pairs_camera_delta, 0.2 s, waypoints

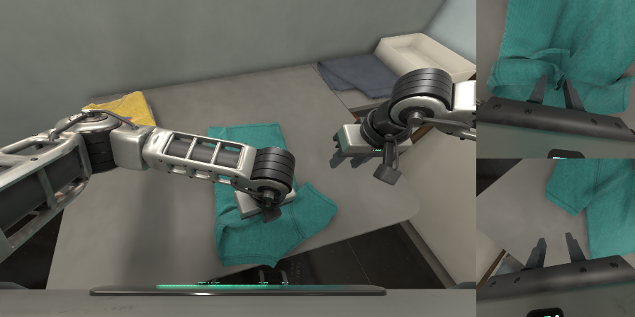R 248 9 457, 0 44 90, -100 1 0, 39. L 52 126 475, 0 51 86, 95 -28 17, 33. Base. Head 0 56. Camera 1277, 0 -56 -83

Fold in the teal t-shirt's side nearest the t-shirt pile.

R: position x=+0 y=+0 z=+0 | L: position x=+0 y=-18 z=-15 rotation rx=-0.4 ry=+4.5 rz=+7.6 grip=+3 | base forward=+1 left=+0 turn_left=+0.0 | head pan=+0.0 tilt=-0.1
